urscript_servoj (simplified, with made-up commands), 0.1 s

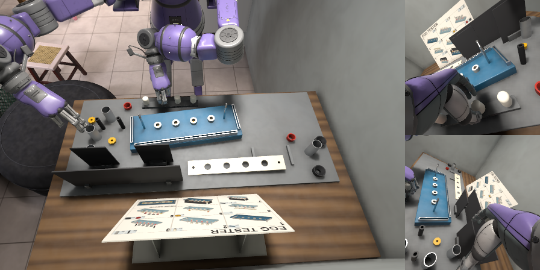R joints 113 55 -67 67 106 -81 -46, 592 -317 233, 0 0 -100, 53 85 0, 96, tips 15 -12 123, 23 106 124, 6 106 125, -10 40 66. L joints 110 5 -101 118 49 -108 127, 389 -69 75, 0 0 -100, -97 -26 0, 36, tips 15 -22 124, 24 -72 125, 7 -73 125, -10 -40 66. Torso joints 410. Base. Camera 989 58 797, -49 4 -87, 6 100 1
right: servoj([1.9809, 0.9555, -1.1640, 1.1639, 1.8565, -1.4204, -0.8028])
right: rq_move(0)
right: set_thumb([0.015, -0.012, 0.123])
right: set_index([0.023, 0.106, 0.124])
right: set_middle([0.006, 0.106, 0.125])
right: set_ring([-0.010, 0.040, 0.066])
left: servoj([1.9258, 0.0785, -1.7542, 2.0655, 0.8581, -1.8805, 2.2184])
left: rq_move(160)
left: set_thumb([0.015, -0.022, 0.124])
left: set_index([0.024, -0.072, 0.125])
left: set_middle([0.007, -0.073, 0.125])
left: set_ring([-0.010, -0.040, 0.066])
set_torso([0.410])
set_base([0.000, 0.000, 0.0000])

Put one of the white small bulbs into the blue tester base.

left: servoj([1.9305, 0.0727, -1.7943, 2.0540, 0.8511, -1.8457, 2.2403])
left: set_thumb([0.015, -0.021, 0.124])
left: set_index([0.024, -0.072, 0.126])
left: set_middle([0.006, -0.072, 0.125])
left: set_ring([-0.010, -0.040, 0.067])
set_base([0.000, 0.000, 0.0001])
